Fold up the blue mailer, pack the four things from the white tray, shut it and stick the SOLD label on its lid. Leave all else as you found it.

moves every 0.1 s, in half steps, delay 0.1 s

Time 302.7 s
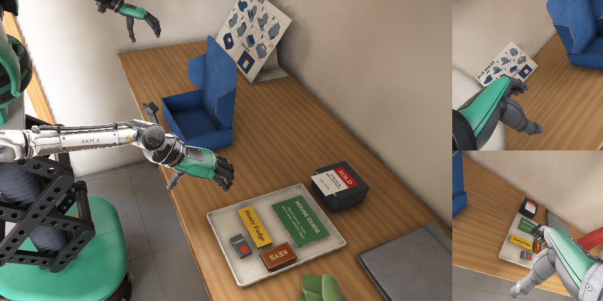C544 R491653379500600508597498524096t515473615i521622613m503616617r487612615l471603602e403574323 L428655571524597502403524493084t515503625i521404626m504403626r487403621l472403606e312595561

Rt501496496r500509494l499510489
hold
Rr500502498 B501497501
Rt500500499 B505488506
R501502497 B511475514
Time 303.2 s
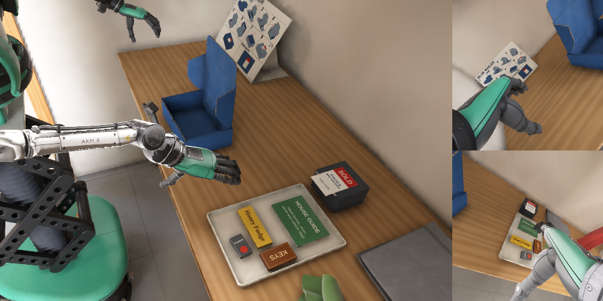C544 R491653379500600508597498524096t515464607i521630607m504630608r487631605l470623586e404574323 L428655571524597502403524492084t515503625i521404626m504403626r487403621l472403606e312595560

B516463520
B520454524
B522448527
B523447528
B521451526
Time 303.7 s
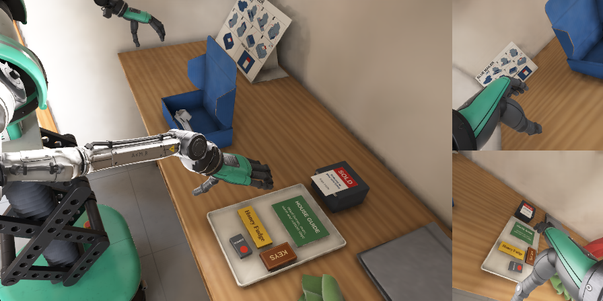C544 R513653375499600508595498532096t515464606i521630607m504630608r487631604l470623586e429574312 L435655561524597504404524485084t515503625i521404626m504403626r487403621l472403606e319595542

B518459523
B514469517
B508481510
hold
hold
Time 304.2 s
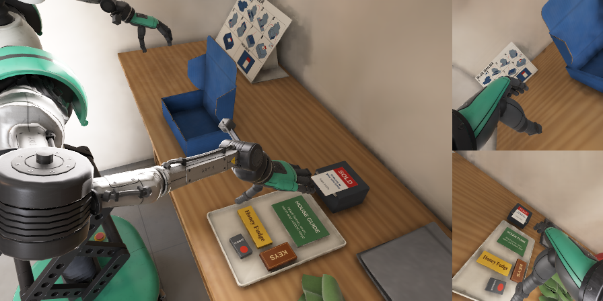C544 R533654373498600508592499539096t515464606i521630607m504630608r487631604l470623586e454574304 L442655552523597506405524478084t515503625i521404626m504403626r487403621l472403606e328595525

hold
L500500500
hold
hold
hold
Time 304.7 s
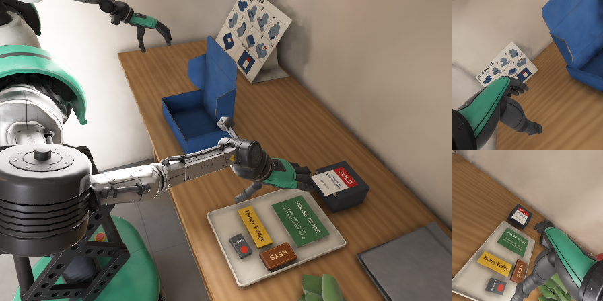C544 R533653373499600508592498539096t515464606i521630607m504630608r487631604l470623586e454574304 L441655552524597506406524478084t515503625i521404626m504403626r487403621l472403606e328595525

hold
R525526519t500502502i500498502m500498502r500498502l501497504
R554556537t500507508i500492507m500492507r500492507l502492508
R566572546t500512510i500488510m500488510r500488510l502489511
R567570543500502500500i500488509m500488509r500488509l501489509
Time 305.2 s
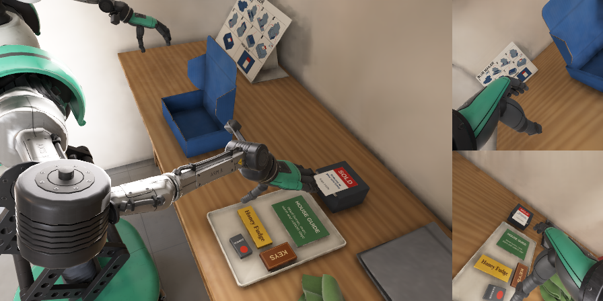C544 R538659377498600508592498539096t515466608i521627609m504628611r487629607l471620590e460584306 L441655553524597506406524478084t515503625i521404626m504403626r487403621l472403606e328595525

R560572541t500509505i500487508m500488508r500488509l500496503
R552574537t500505503i500494504m500495504r500495503l500496503
R541584529t500504502i500496503m500495503r500495503
R530588520t500503502i500498501l500498502
R516558510t500503502i500499500m500499500r500497502
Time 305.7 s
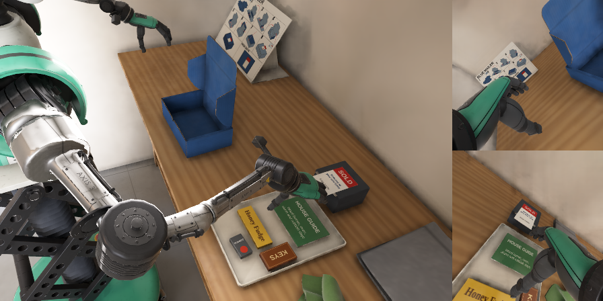C544 R553680387497600508592499538096t515479618i521613620m504613622r487614617l472609599e470616318 L441655552524597506406524478084t515503625i521404626m504403626r487403621l472403606e328595525

R505520503t500504501i500493503m500496501
Rt500495497i500499500m500499500
R498500501t500501501i500501500m499500500
R503504501t500512504i500498500m500498500
R514524504t500502501i500501500m500501500
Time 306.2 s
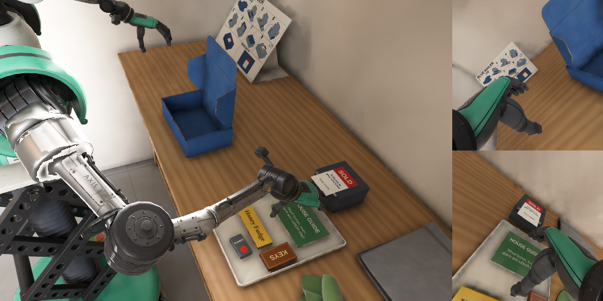C544 R555687388498600508592499538096t515480619i521609622m504610623r487611619l472609599e470620321 L441655552524597506406524478084t515503625i521404626m504403626r487403621l472403606e328595525

R523544507t500501500m500501500
R521548508t500495498
R516540505
R509532503t500499500
R503526501
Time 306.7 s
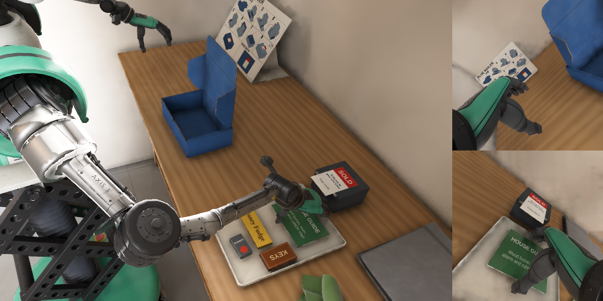C544 R560697389498600508592499538096t515484620i521610622m504611623r487611619l472609599e472627328 L442655552524597506406524478084t515503625i521404626m504403626r487403621l472403606e328595525

R499516498
hold
hold
Rm500499501
Rt500503502i500498502m500498502r500497502l500495503
Rt500505503i500496503m500496503r500495502l500493504
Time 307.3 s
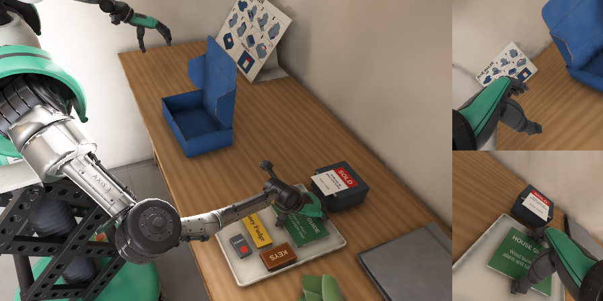C544 R560700390499600508592498538096t515483621i521610622m504611623r487611619l472608600e472628329 L441655552524597506406524478084t515503625i521404626m504403626r487403621l472403606e328595525

R498504501i500494503m500495503r500494502
Rt500507503i500493503m500494502r500494501l500499501
Ri500497501m500493501r500494500
Rt500502501i500501500m500492501r500495500
Rm500494501r500501500l500498501
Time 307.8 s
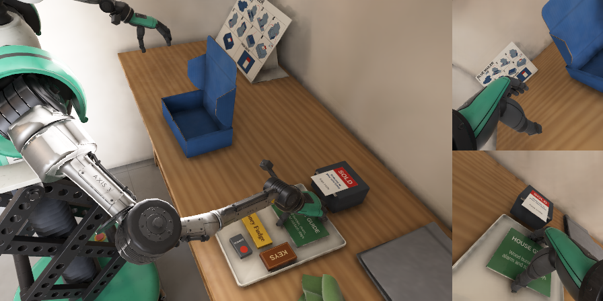C544 R560699390499600508592498538096t515485622i521604625m504609624r487603621l472603603e472628329 L441655552524597506406524478084t515503625i521404626m504403626r487403621l472403606e328595525

Rl500497502
hold
Rl499500500
Rm499500500l500497502
Rt500510503i500496501m500498500r500499500l500501500
Rt500518505i500491503m500496501r500498501
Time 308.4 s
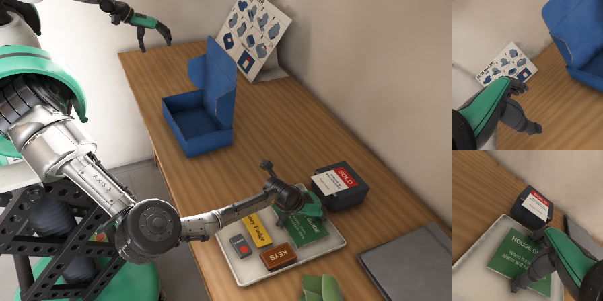C544 R560699390500600508592497538096t515485622i521605624m504608624r487605621l472599605e472628329 L441655552524597506406524478084t515503625i521404626m504403626r487403621l472403606e328595525

Rt500524505i500489503m500493501r500497501
Rr500497501
Rt500523505i500488503m500493502l500501500
Ri499487503
R499506498i499486503
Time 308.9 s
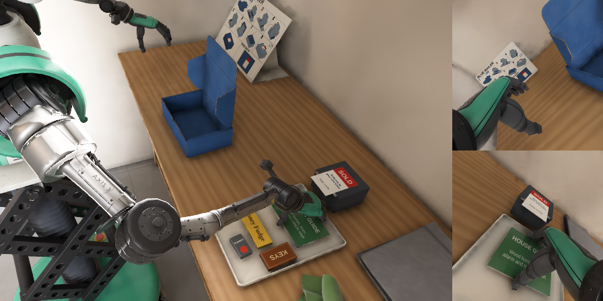C544 R560699390499600508592498538096t515488623i521604625m504606624r487605622l472599605e472628329 L441655552524597506406524478084t515503625i521404626m504403626r487403621l472403606e328595525

R497506499
hold
hold
R497504499
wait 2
R497494499e503490495
R495482497
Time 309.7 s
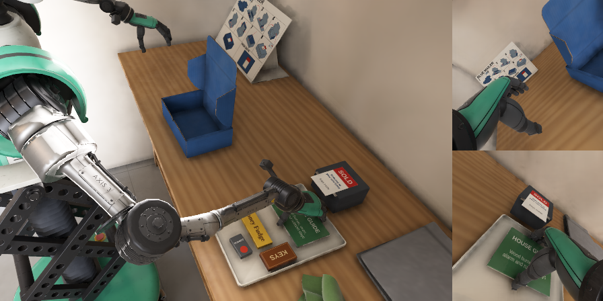C544 R560699390499600508592498538096t515489623i521604625m504605625r487605622l472600605e472628329 L441655552524597506406524478084t515503625i521404626m504403626r487403621l472403606e328595525

R487464494
R473452490t500521504m500497500
R466440486
R460434486
R452432495
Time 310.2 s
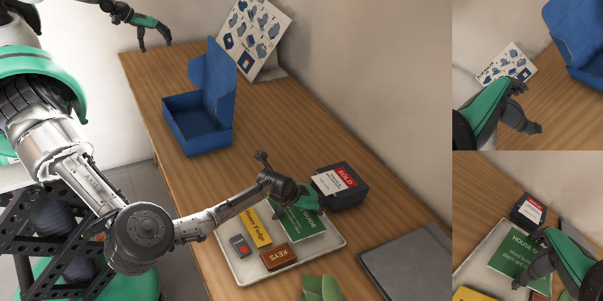C544 R554688387499600508592498538096t515489623i521604625m504605625r487605622l472600605e470621321 L441655552524597506406524478084t515503625i521404626m504403626r487403621l472403606e328595525

R442438509
R428458532501498502500
R418476552
R415488562500496500500
R416492564t499520504i500485504m500496501r501496501
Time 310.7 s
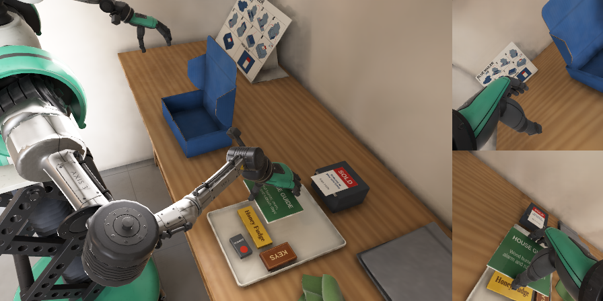C544 R536676395499600508592498539096t515489623i521604625m504605625r487605622l472600605e467609312 L441655552524597506406524478084t515503625i521404626m504403626r487403621l472403606e328595525

R416494566501498502500
R416496566499498503500
R416496564
R416494566501496502500e507542527
R416494566i500488503m500498500e508548535
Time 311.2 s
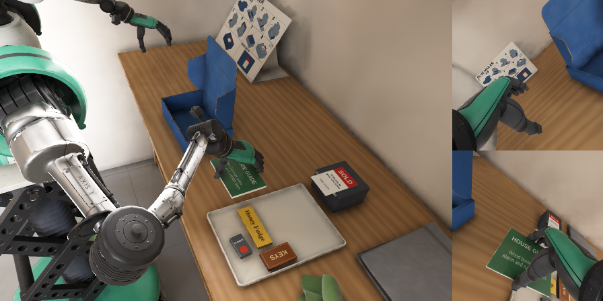C544 R513675413499600507591498540096t515487623i521603625m504604626r488604622l472600605e467617316 L441655552524597506406524478084t515503625i521404626m504403626r487403621l472403606e328595525

R416494566500498500500e506556544
R420494569500498500500e506564557
R423494574e506568570
R429498578e504568583
R437498584500498500500
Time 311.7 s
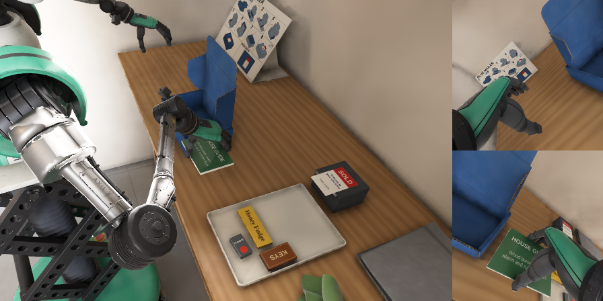C544 R491673432499600508591498542096t515488623i521603625m504604625r488604622l472600605e469633329 L441655552524597506406524478084t515503625i521404626m504403626r487403621l472403606e328595525

R446500590
R451504594
R454504597
R458502596t501522504r499497501e493522606
R463502597e492510602
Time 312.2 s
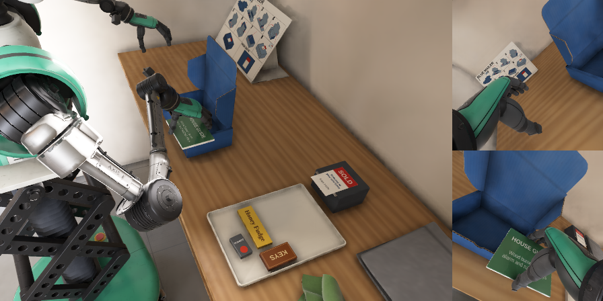C544 R478674457498600507590498543096t515488623i521603625m504604625r488604622l472600605e468647357 L441655552523597506406524478084t515503625i521404626m504403626r487403621l472403606e328595525

R471504596e486504597
R495508588e487498582
R520512580e495490567
R537518568
R541526554
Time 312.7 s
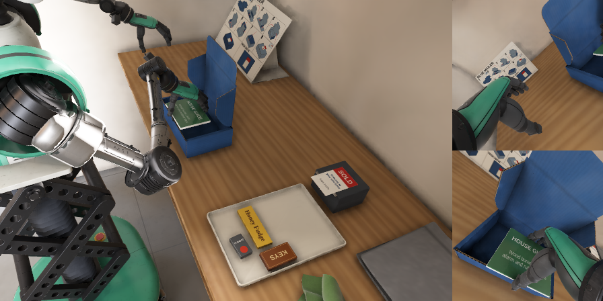C544 R476677482499600507590498543096t515488623i521603625m504604625r487604622l472600605e466647382 L441655552524597506406524478084t515503625i521404626m504403626r487403621l472403606e328595525

R532544532
R517560513
R507570502
R504570499
R504558499i499487503r501497501
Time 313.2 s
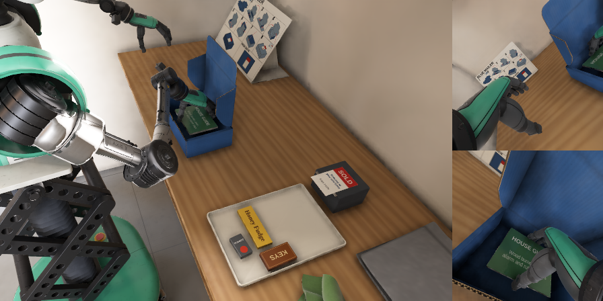C544 R481691488498600507590498543096t515488623i521603625m504604625r487604622l472600605e463648388 L441655552524597506406524478084t515503625i521404626m504403626r487403621l472403606e328595525

R502542499
R501524497
hold
Rr500499500
hold
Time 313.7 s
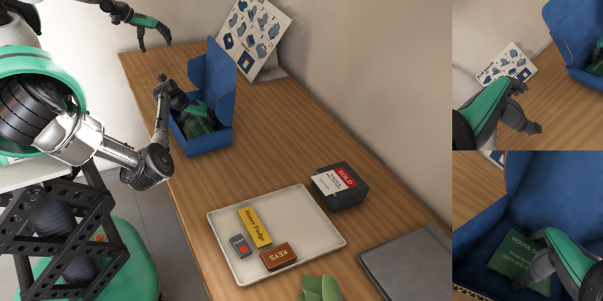C544 R482699488499600508590498543096t515487623i521602625m504604625r488604623l472600605e461650387 L441655552524597506406524478084t515503625i521404626m504403626r487403621l472403606e328595525

hold
hold
hold
R501500497
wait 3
Rt501511503i500494502m500499500
R500498500t499500500i500501500m500500501r500499500
R500496500t500499500m500501500r500501500l500501499e507494502
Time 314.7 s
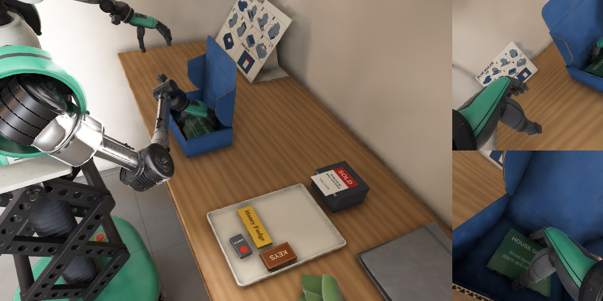C544 R482699488499600508590498543096t515487623i521603625m504604625r488604622l472600605e461650387 L441655552524597506406524478084t515503625i521404626m504403626r487403621l472403606e328595525

Rt500499500i500502500m500502500r500502499l500502499
R500496500t500499500i500502499m500503499r500503499l500503498
R500494500t500498500i500503499m500504499r500504498l500503498
R500480500t500494497i500508496m500506497r500507496l500507496
R500470500t500496498i500509496m500504498r500505497l499507495
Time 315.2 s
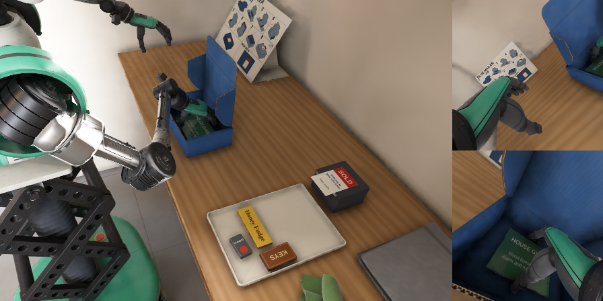C544 R482698488499600508590498543096t515485622i521604625m504608625r487608621l473603603e462649387 L441655552524597506406524478084t515503625i521404626m504403626r487403621l472403606e328595525

R500478500t500498498i500505497r500503499l499505497
Rt500501500i500504498l500501499
Rm500502499
Ri500505498
Rt500501500
R499492498t500503502i500495502m500498502r500497502l500497503
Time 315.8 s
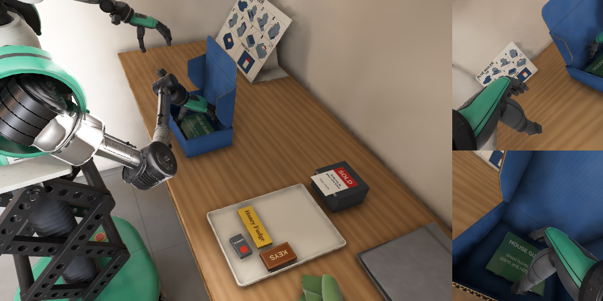C544 R482694488499600508590498543096t515482620i521608623m504611623r487612619l472608599e463648387 L441655552524597506406524478084t515503625i521404626m504403626r487403621l472403606e328595525

R499456498t500508504i500487503m500492503r500491503l500493505
R494418496t500512504i500485503m500487502r500487502l500490506
R479416473t500513503i500491501m500487501r500488501l500491505
R462438449t500509501i500491500m500488500r500489500l500494503e514500466
R458462425t500504500i500489500m500488500r500488500e513506445
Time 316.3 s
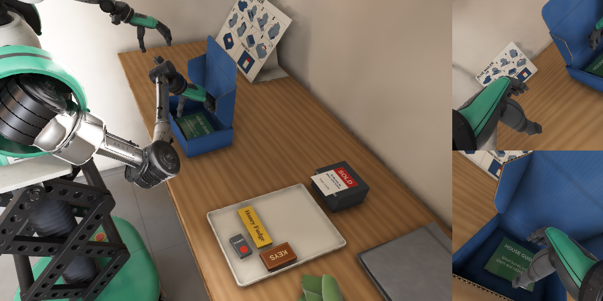C544 R480681486499600508590498543089t515494624i521596626m504599625r487599622l472599605e465647386 L441655553524597506406524478084t515503625i521404626m504403626r487403621l472403606e328595525

R468478411t500506500i500490500m500488500r500488500l500495502
R495490403t500511500i500497500m500495500r500495500l500492503
R522494402t500508500r500496500l500492503
R535496402t500509501i500494500m500497500l500494501
R539496403t500499500i500499500m500498500e513474394
